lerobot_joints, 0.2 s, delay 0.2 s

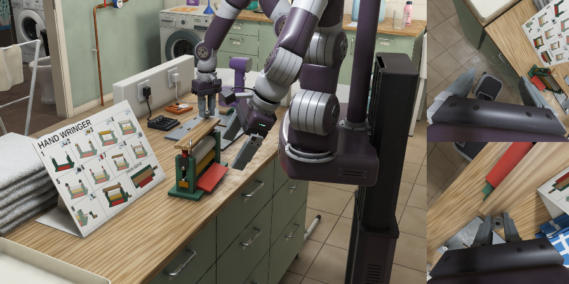R joints 9 34 -3 119 0 30 37, 421 -247 207, 0 0 -100, 72 70 0, 26. L joints 70 -11 3 139 36 49 110, 232 368 359, 44 -8 -89, 36 -90 26, 94. Torso joints 854. Base. Camera 80 1403 836, 17 -90 -40, -98 -19 0
{"right_j1.pos": 9.1, "right_j2.pos": 33.5, "right_j3.pos": -2.6, "right_j4.pos": 118.9, "right_j5.pos": -0.2, "right_j6.pos": 30.2, "right_j7.pos": 37.1, "right_grip.pos": 28, "left_j1.pos": 70.0, "left_j2.pos": -10.7, "left_j3.pos": 3.5, "left_j4.pos": 139.3, "left_j5.pos": 36.2, "left_j6.pos": 48.8, "left_j7.pos": 110.2, "left_grip.pos": 100, "t1.pos": 853.8, "forward.pos": 0.0, "left.pos": 0.0, "turn_left.pos": 0.0}

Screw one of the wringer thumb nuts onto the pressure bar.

{"right_j1.pos": 9.1, "right_j2.pos": 32.6, "right_j3.pos": -1.1, "right_j4.pos": 118.3, "right_j5.pos": 0.0, "right_j6.pos": 29.7, "right_j7.pos": 90.0, "right_grip.pos": 0, "left_j1.pos": 69.9, "left_j2.pos": -10.6, "left_j3.pos": 3.5, "left_j4.pos": 139.3, "left_j5.pos": 36.2, "left_j6.pos": 48.8, "left_j7.pos": 110.2, "left_grip.pos": 100, "t1.pos": 853.9, "forward.pos": -0.1, "left.pos": -0.1, "turn_left.pos": 0.0}
